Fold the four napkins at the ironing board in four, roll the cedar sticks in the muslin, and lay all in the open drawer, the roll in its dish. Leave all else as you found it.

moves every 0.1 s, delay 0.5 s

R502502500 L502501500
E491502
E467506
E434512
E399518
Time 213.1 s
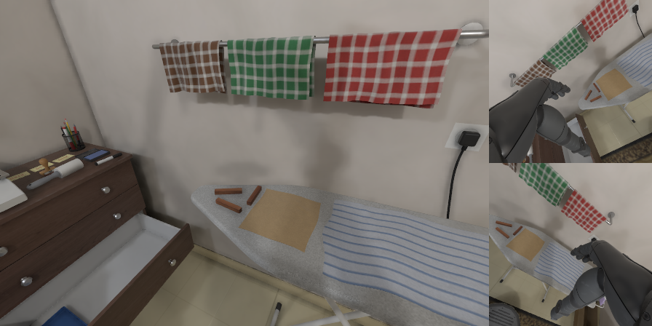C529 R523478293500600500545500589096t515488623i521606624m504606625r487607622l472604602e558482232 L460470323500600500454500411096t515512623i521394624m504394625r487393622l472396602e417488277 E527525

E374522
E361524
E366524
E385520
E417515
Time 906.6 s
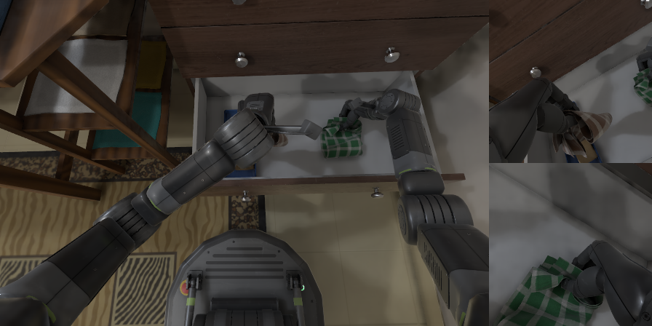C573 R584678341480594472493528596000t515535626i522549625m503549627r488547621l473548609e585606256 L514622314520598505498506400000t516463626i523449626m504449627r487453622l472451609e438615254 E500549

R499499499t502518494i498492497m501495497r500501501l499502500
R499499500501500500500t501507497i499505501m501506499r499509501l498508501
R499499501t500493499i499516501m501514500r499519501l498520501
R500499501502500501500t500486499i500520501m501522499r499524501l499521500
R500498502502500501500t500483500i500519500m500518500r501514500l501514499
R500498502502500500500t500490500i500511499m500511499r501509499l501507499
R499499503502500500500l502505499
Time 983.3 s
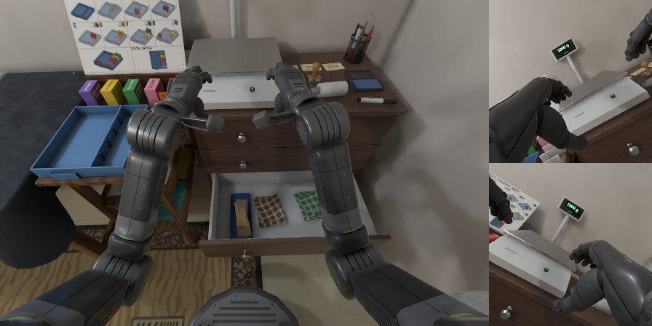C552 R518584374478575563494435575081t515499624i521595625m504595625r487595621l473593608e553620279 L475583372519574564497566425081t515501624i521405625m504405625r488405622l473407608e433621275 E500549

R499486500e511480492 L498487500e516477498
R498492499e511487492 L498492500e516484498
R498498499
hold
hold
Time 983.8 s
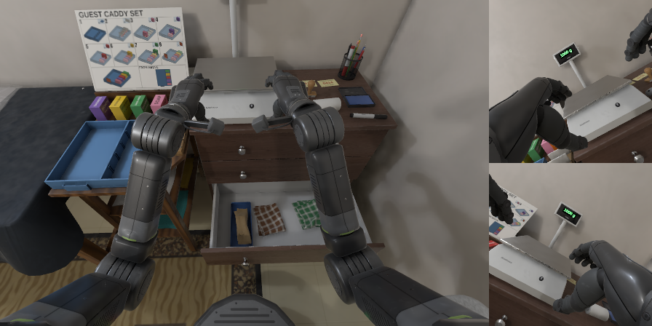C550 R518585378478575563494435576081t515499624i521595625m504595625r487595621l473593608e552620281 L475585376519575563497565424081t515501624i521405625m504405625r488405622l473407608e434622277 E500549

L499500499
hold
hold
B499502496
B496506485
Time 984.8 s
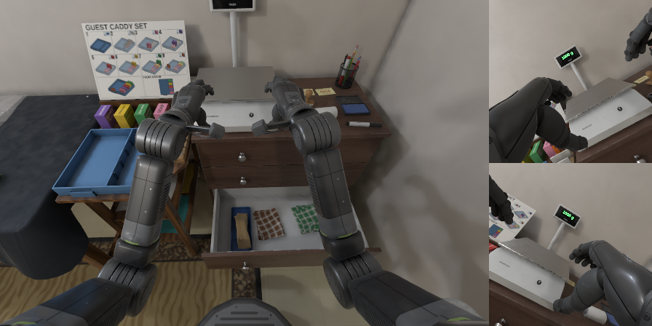C549 R517587379478575562494435576081t515499624i521595625m504595625r487595621l473593608e551621280 L475587377519575563497565424081t515501624i521405625m504405625r488405622l473407608e435623277 E500549

B479532428
B480530428
B482527430
B485523439
B488518450
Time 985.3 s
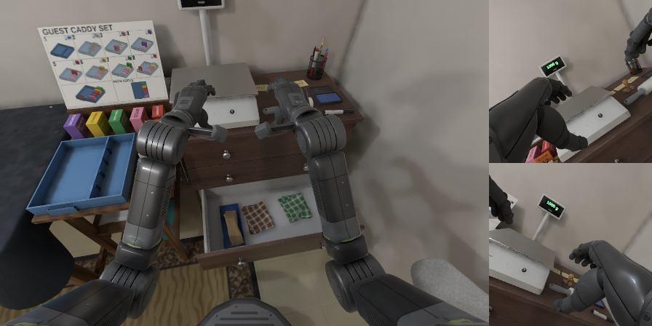C549 R521587377478575562493435576081t515499624i521595625m504595625r487595621l473593608e557622277 L478587375519575564498565424081t515501624i521405625m504405625r488405622l473407608e442623274 E500549

B491513463
B494507479
B497502491
B496498492
B493495483
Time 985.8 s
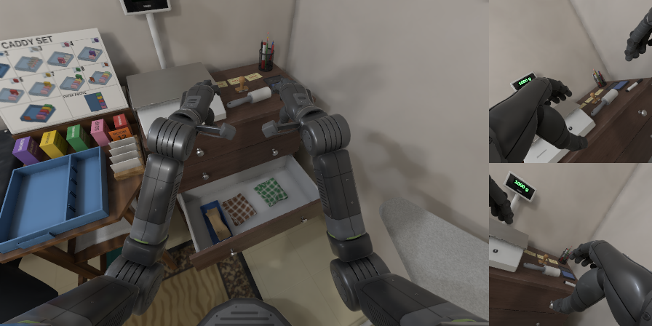C549 R524588380478575562494435576081t515499624i521595625m504595625r487595621l473593608e562622280 L481588378519575563497565424081t515501624i521405625m504405625r488405622l473407608e446623278 E500549

B488493470
B483491459
B478489449
B474487441
B471486434
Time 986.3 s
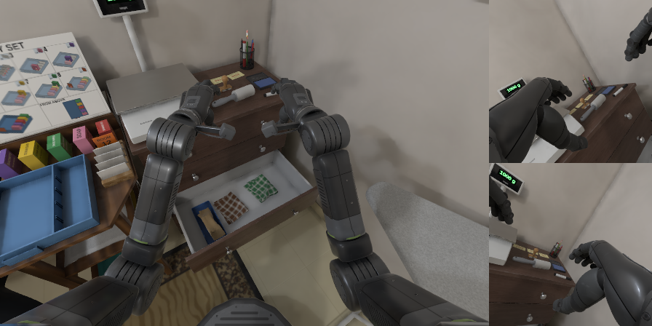C549 R524588380478575562494435576081t515499624i521595625m504595625r487595621l473593608e561622280 L481588378519575563497565424081t515501624i521405625m504405625r488405622l473407608e446623278 E500549

B469485428
B467485423
B465484419
B464483415
B464483415
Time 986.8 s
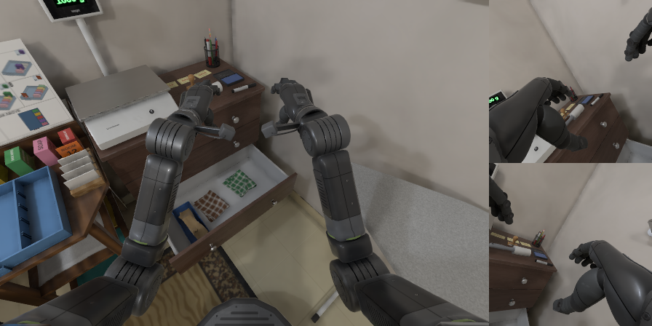C549 R524588379478575562494435576081t515499624i521595625m504595625r487595621l473593608e561622279 L481588377519575563497565424081t515501624i521405625m504405625r488405622l473407608e445623277 E500549

B464483417
B464483419
B466484422
B469486429
B472487435
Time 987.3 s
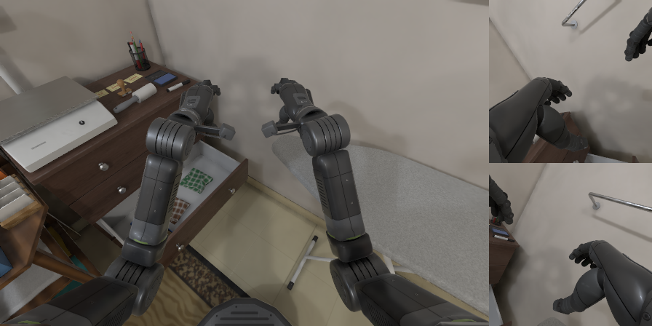C549 R524588380478575562494435576081t515499624i521595625m504595625r487595621l473593608e561622279 L481588377519575563497565424081t515501624i521405625m504405625r488405622l473407608e445623277 E500549

B476488442
B480489451
B483491460
B488494471
B492496481
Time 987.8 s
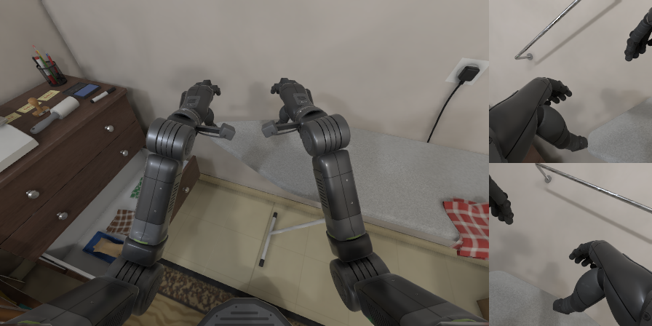C549 R523588380478575562494435576081t515499624i521595625m504595625r487595621l473593608e560622280 L480588378519575563497565424081t515501624i521405625m504405625r488405622l473407608e444623278 E500549

hold
B499496498
B500490499
B500481497
B500473496
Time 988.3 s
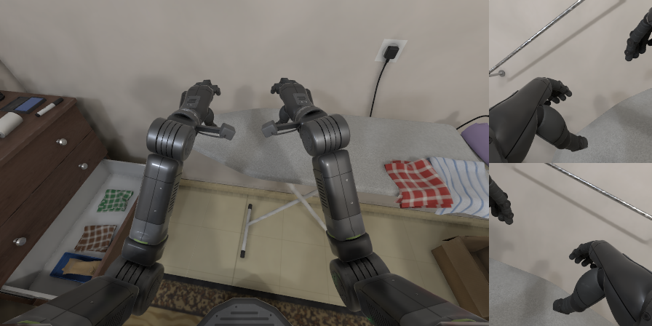C549 R523588380478575562494435576081t515499624i521595625m504595625r487595621l473593608e560622280 L480588378519575563497565424081t515501624i521405625m504405625r488405622l473407608e445623278 E500549

B500465494
R504501499 B500459493
B500452492
B499447492
B499442491
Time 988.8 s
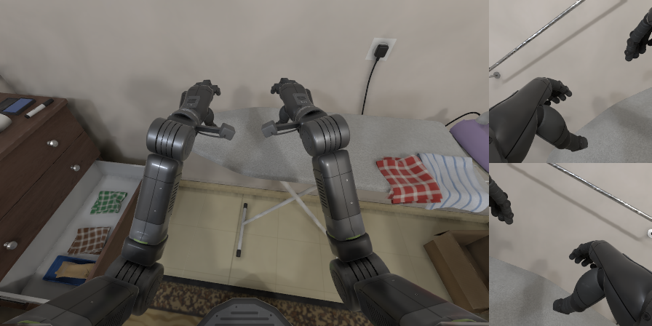C549 R524588380478575562493435576081t515499624i521595625m504595625r487595621l473593608e563622280 L481588378519575563498565424081t515501624i521405625m504405625r488405622l473407608e447623278 E500549

B499438490
B499434489
B499432489
B499431489
B499431489
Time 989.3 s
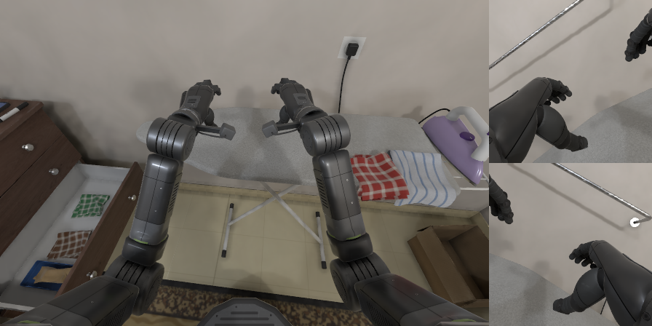C549 R524588380478575562493435576081t515499624i521595625m504595625r487595621l473593608e562622280 L481588378519575563498565424081t515501624i521405625m504405625r488405622l473407608e446623278 E500549

B499430488
B499431488
B499434489
B500437490
B500441491
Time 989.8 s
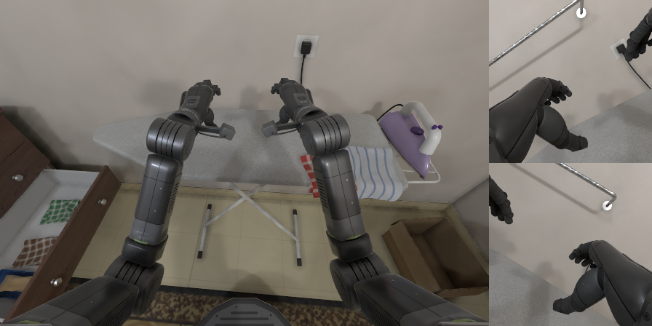C549 R524588380478575562494435576081t515499624i521595625m504595625r487595621l473593608e560622280 L481588378519575563497565424081t515501624i521405625m504405625r488405622l473407608e445623278 E500549

B500445491
B499450492
B499457493
B499464494
B500471495
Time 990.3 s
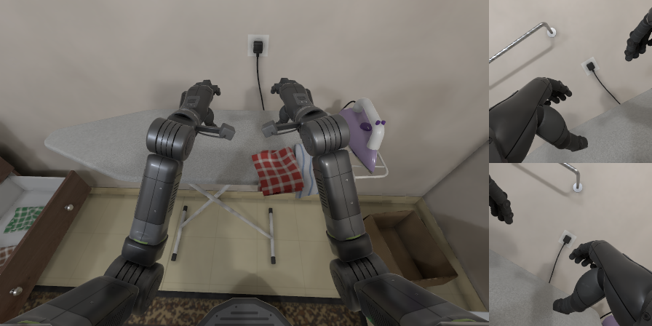C549 R523588380478575562494435576081t515499624i521595625m504595625r487595621l473593608e560622280 L480588378519575563497565424081t515501624i521405625m504405625r488405622l473407608e444623278 E500549

B500479496
B500487498
hold
hold
hold
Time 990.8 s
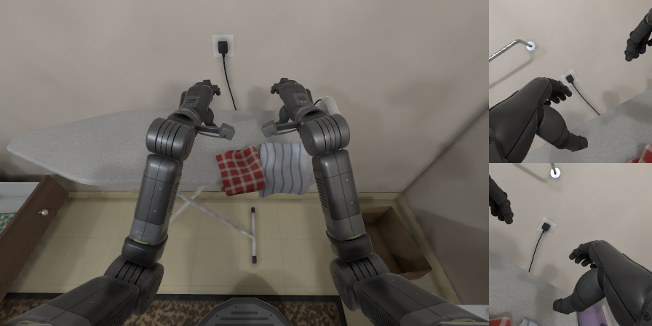C549 R523588380478575562494435576081t515499624i521595625m504595625r487595621l473593608e559622280 L480588378519575563497565424081t515501624i521405625m504405625r488405622l473407608e444623278 E500549

R501503494501500499500e507501497 L500503495501500500500e497501498 B500500500
R504507489502500499500e514504492 L502507490502500501500e492503494
R506511482503499498500e523506485 L503511484503499502500e485506488
R507514476504499498500e530507480 L503515480503499503500e480507485
R508518472504499497500e533507473 L503518476504499504500e475506482
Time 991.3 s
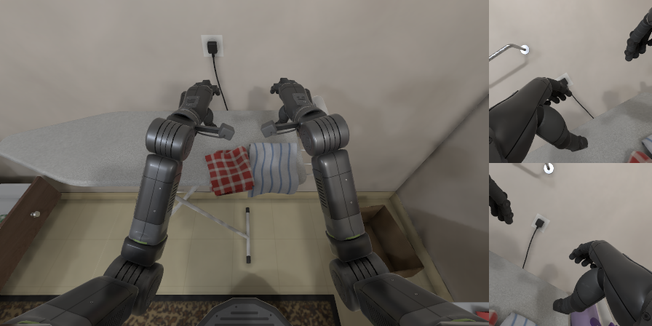C549 R523588380478575562494435576081t515499624i521595625m504595625r487595621l473593608e560622280 L480588378519575563497565424081t515501624i521405625m504405625r488405622l473407608e444623278 E500549

R508521471505499497500e526509468 L503521475505499504500e473505480
R508522471505499497500 L503522474505499503500e472504479
R508523472505499496500 L504523474505499503500e480505476
R508522473505499496500 L504523475505499503500e492507471
R509524473506499497500 L505525475505498503500e502510464
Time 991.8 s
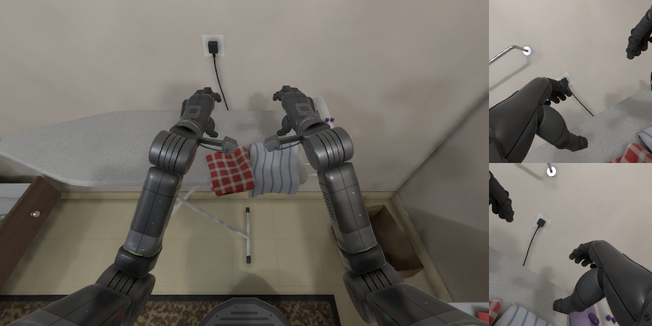C549 R525592374479573565491433573081t515499624i521595625m504595625r487595621l473593608e569625274 L481592372516573566497567426081t515501624i521405625m504405625r488405622l473407608e439625273 E500549

R510525473509500500500 L506525474508498502500
R510526472511500502500 L506526473512497500500e509510450
R510527471513501503500 L507528471513497499500e506506451
R510528471513501503500 L507528471513497499500e501501459
R510530473513501503500 L507529473513497499500e497499467
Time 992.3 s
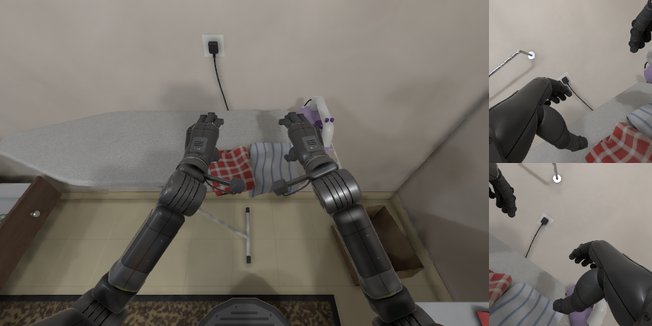C549 R530602360483568571486427567081t515499624i521595625m504595625r487595621l473593608e579629254 L483602360511568573494573432081t515501624i521405625m504405625r488405622l473407608e429629260 E500549

R509530478513501502500 L506530477514497499500e495498478
R506531483513501502500 L505532483514497499500e493498491
R503532488513501503500e465496483 L504532489513497499500
R501534494511501503500 L502533494511498499500
R501535497510501502500e484501503 L501535497510499499500
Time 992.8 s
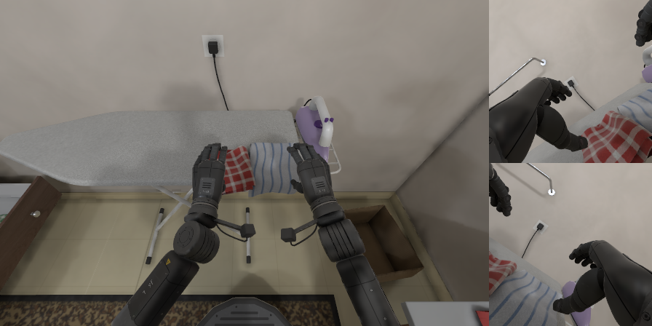C549 R535614346482553583489415552081t515499624i521595625m504595625r487595621l473593608e575631225 L486614347506553584496585447081t515501624i521405625m504405625r488405622l473407608e432633236 E500549

R500534499508500501500e495503509 L500534499508499500500
R500531500507500501500e499504511 L500532500507499500500
R499526500505500501500e501504511 L501526500505499500500
R499520501504500501500 L500520501504499500500
R499511501 L500511501
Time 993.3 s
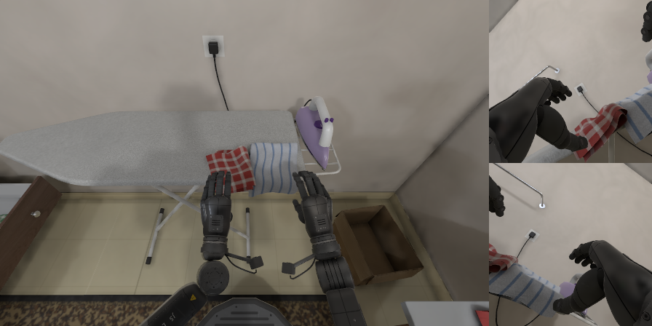C549 R538629338481533593493406532081t515499624i521595625m504595625r487595621l473593608e558629211 L489629339502533594499594467081t515501624i521405625m504405625r488405622l473407608e429632233 E500549

R500505501 L500505501
hold
hold
hold
hold
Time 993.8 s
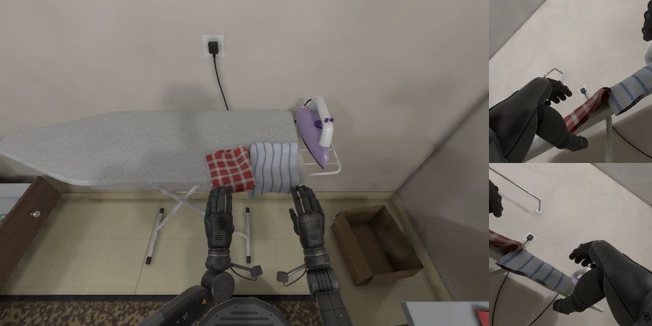C549 R538642337481521596496402521081t515499624i521595625m504595625r487595621l473593608e556631216 L489642338501521598500598479081t515501624i521405625m504405625r488405622l473407608e430632239 E500549

R501502502 L501503502
R501502503 L501503503
L501502502
hold
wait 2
L501501503
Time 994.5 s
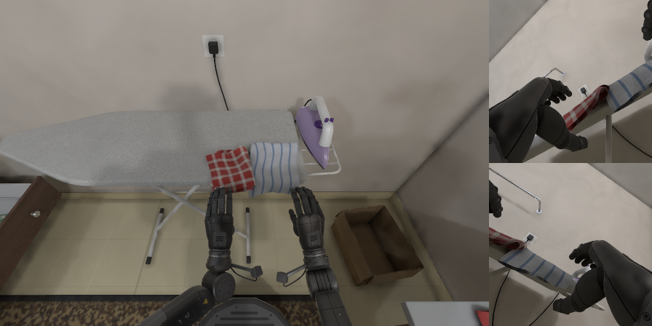C549 R538643338481521596496402520081t515499624i521595625m504595625r487595621l473593608e556631216 L489643338501521598500598479081t515501624i521405625m504405625r488405622l473407608e431632239 E500549

R500502501 L502500505
L503498508
L503497510
L504496512
L504497513
L503497514
L502498514
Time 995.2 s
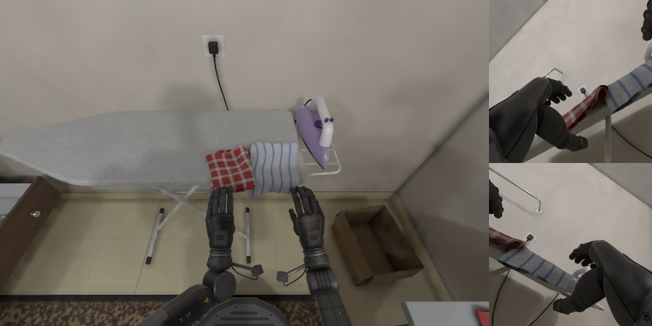C549 R539643338481521596496402520081t515499624i521595625m504595625r487595621l473593608e556631217 L489643339501521598500598479081t515501624i521405625m504405625r488405622l473407608e431632240 E500549

L502499514
L502500514
L501501514
L500501516
L500501516
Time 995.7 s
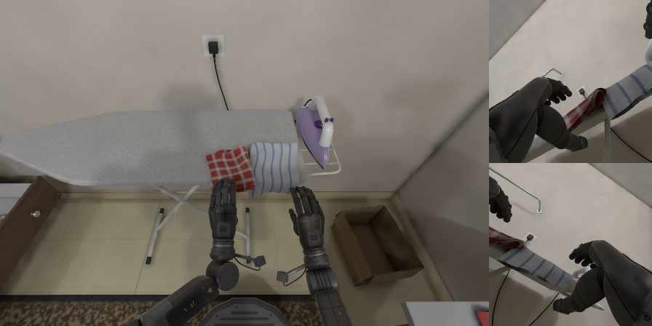C549 R539643338481521596496402520081t515499624i521595625m504595625r487595621l473593608e556631217 L491640345501521598500598479081t515501624i521405625m504405625r488405622l473407608e433633244 E500549

L500501516
L500502515
L500501514
L500499512
L501497508
